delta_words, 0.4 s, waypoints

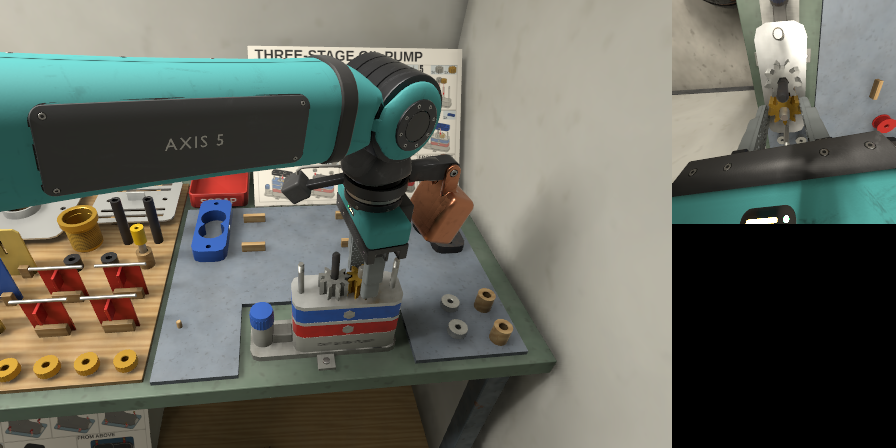R 55 391 388, 0 100 0, -29 0 96, 40. Camera 512, 3 63 78, 100 -5 0

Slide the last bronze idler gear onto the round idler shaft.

R left 1 down 1 tipaway 0 open 11
